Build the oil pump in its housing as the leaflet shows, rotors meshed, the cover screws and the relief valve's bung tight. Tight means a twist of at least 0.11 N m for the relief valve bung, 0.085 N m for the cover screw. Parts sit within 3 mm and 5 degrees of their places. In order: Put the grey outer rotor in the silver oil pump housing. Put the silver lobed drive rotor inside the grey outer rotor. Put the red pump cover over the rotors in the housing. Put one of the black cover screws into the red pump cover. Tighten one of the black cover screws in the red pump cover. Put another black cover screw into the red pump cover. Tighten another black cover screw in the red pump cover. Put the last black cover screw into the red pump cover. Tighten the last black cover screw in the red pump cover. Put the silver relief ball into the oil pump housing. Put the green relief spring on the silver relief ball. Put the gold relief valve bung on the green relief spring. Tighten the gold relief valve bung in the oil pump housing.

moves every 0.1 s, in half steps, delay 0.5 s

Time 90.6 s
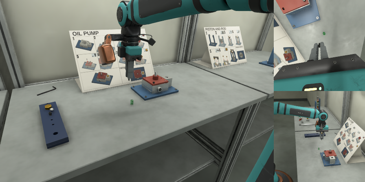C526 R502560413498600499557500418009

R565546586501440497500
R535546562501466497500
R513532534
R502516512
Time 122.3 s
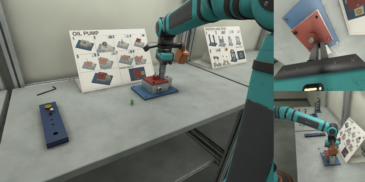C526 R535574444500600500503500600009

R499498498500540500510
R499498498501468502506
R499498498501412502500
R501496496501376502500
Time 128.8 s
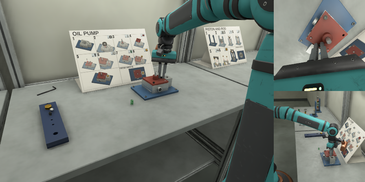C526 R535574444499600500403499523009

R499498498500592500500
R499498498500628500500
R499498496500636500500
R499496496499638498500
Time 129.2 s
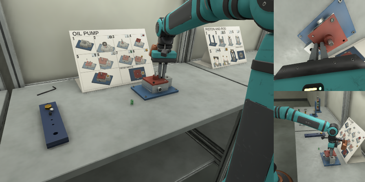C526 R535574444500600499400500493008

R499496496499638498500
R499496498499638498500
R499496498499630498500
R501498497499592498500
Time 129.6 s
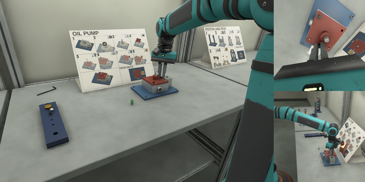C526 R535574444499600500415499553009

R501498497500548500510
R501498497500516500506
hold
R499496498
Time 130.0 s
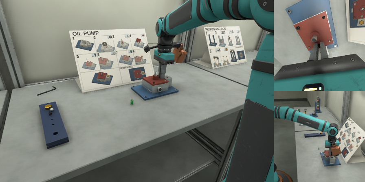C526 R535574444500600500481500598009

hold
hold
hold
hold
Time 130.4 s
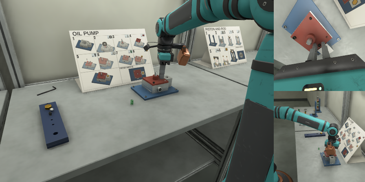C526 R535574444500600499502501600015

R501486491
R504472480502500499507
R502456447
R493450414
R463452392500498500500
R429456389500496500500
R393468402500490500500
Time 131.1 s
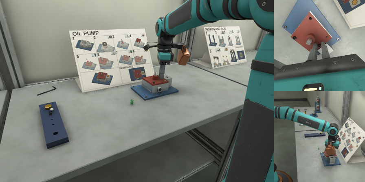C526 R535573444500600499502501600015

R373478413500486500500
R360488425498480501500
R357494433498474501500
R352500438499466503500
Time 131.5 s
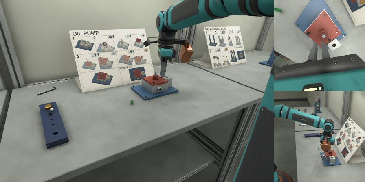C526 R532565429500600500502500600016

R353504440499460503500
R351510441499452503500
R351512441499442503500
R352516438501432502500
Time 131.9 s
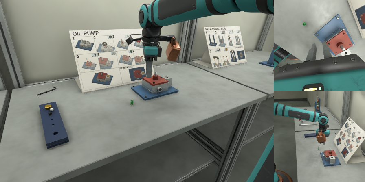C526 R510562415501600501493499600022

R354518438501424502500
R357524433499414503500
R358528430498408501500
R362532424499400503500
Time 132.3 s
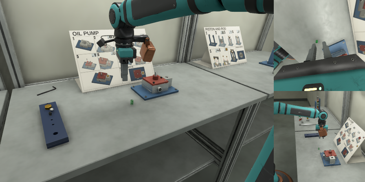C526 R485563405501600500469500595022

R366534421499400503500
R376536416499414503500
R389536416499438503500
R417534432499464503500
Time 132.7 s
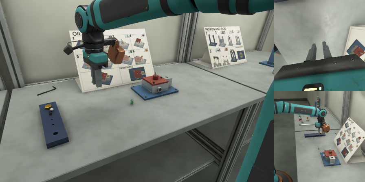C526 R460566394501600501429500571022

R447526452499482503500
R474516477
hold
hold
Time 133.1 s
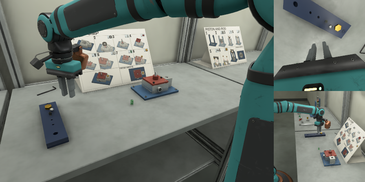C526 R437573381501600501403501523022

hold
hold
R501498497
hold
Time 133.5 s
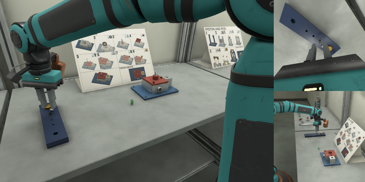C526 R428577373500600500401500511022

R504498499
hold
hold
R502498499
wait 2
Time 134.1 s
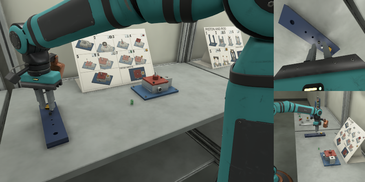C526 R427577373500600500401500511022

R503508501
R504520501
R504528501
R504530501
R502524499502502499500
R500518500
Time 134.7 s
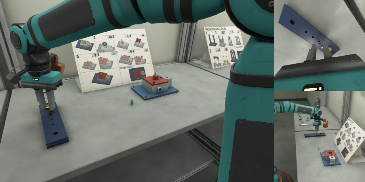C526 R427578373500600500401500511022

hold
R502504499
hold
R502498499500500500478
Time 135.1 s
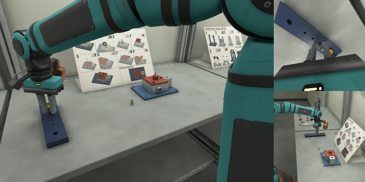C526 R428583373500600500401500511022

hold
hold
hold
hold
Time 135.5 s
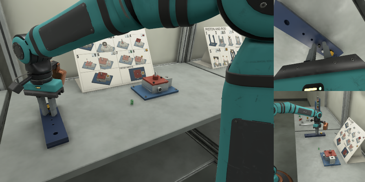C526 R428584373500600501401500512022

hold
hold
hold
R503498501
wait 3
R503484501
R505468503500496500500
R511448507500478500500
R522434516500456500500
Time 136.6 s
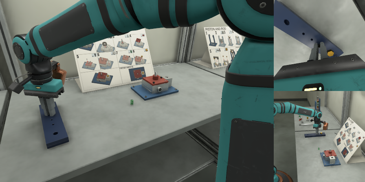C526 R428584373500600501401500512008

R547424535500428500500
R573422556500406500500
R592432571500394500500
R601444579500390500500
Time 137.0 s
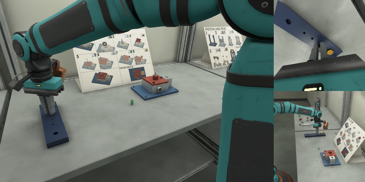C526 R428580374500600501400500509008

R604458582500392500500
R605464584500392500500
R607472583500392500500
R607476585502390499500
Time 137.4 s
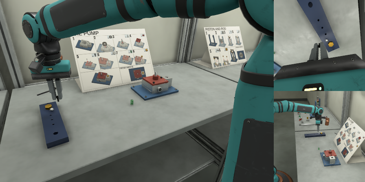C526 R438568382500600500409500459008

R607480585502390499500
R607484585501390497500
R607488585501390497500
R608492587501390497500
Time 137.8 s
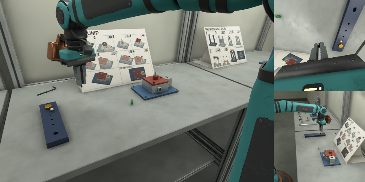C526 R457561396499600500453499412008

R608494587502392499500
R610498587502392499500
R609504585501392497500
R607512585501390497500
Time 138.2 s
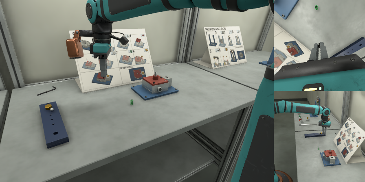C526 R475559411499600499518500402008

R603520585501392497500
R599530580501396497500
R584538565501408497500
R556540543501432497500
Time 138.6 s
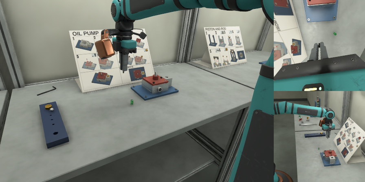C526 R494558426499600499574501433008

R528534522502458499500
R509520508
hold
hold
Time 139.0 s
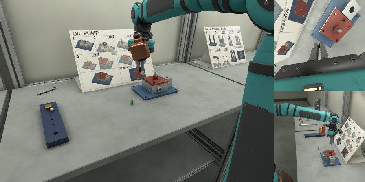C526 R512563440499600499599500490008

hold
hold
hold
R499498496
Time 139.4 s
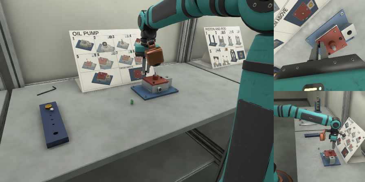C526 R515568444500600500600500508008

hold
hold
R499498496
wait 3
R501500497
R501504497
R499508498
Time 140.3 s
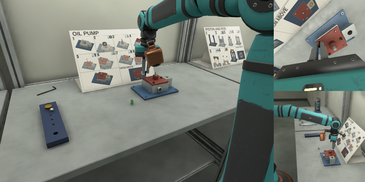C526 R515568443500600500600500508008

R499510498
R499510496
R501508496
R501506496
R501504497
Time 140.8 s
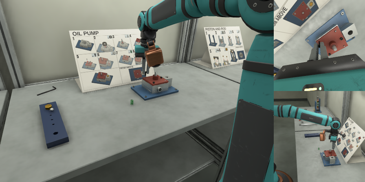C526 R515569443500600500600500508008

R499504498
R499504498
R499506498
R501506497
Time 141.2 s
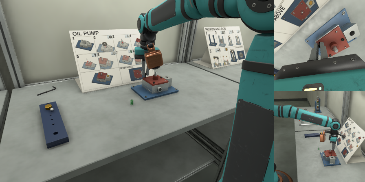C526 R515571443500600500600500508008

R501508497
R501506497
R499504498
hold
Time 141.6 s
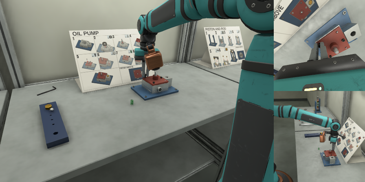C526 R515572443500600500600500508008

R499496498
hold
hold
hold
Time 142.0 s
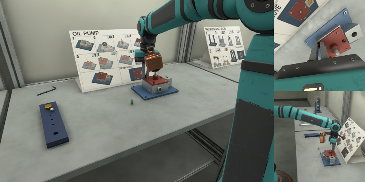C526 R515574443500600500600500508008

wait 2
R499496496500546500500
R499498496500592500500
R499498496500628500500
R499498496500634500500
R501498496500636500500
R501498496500638500500
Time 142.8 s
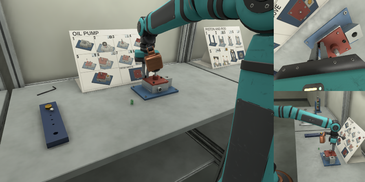C526 R515574443500600500600500503008

R501498496500638500500
R499498496500638500500
R499498496500638500500
R499498496501638502500
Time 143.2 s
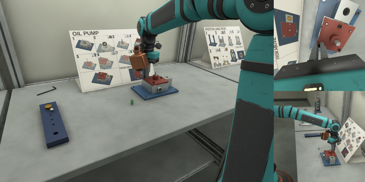C526 R515574443500600500573500431008

R501498496501638502500
R501498496500638500500
R501498496500638500500
R501498496500638500500
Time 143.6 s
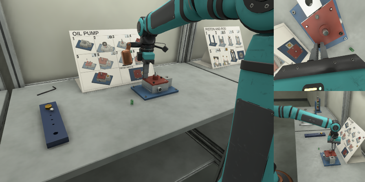C526 R515574443500600500498500400008

R501498496500636500500
R501498496500636500500
R499498496500638500500
R499498496500638500500
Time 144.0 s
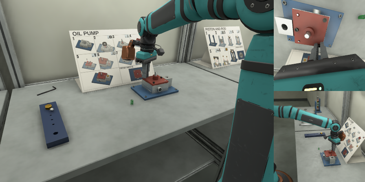C526 R515574443500600500425500434008

R499498496499638498500
R499498496500638500500
R499498496498638501500
R499498496498638501500
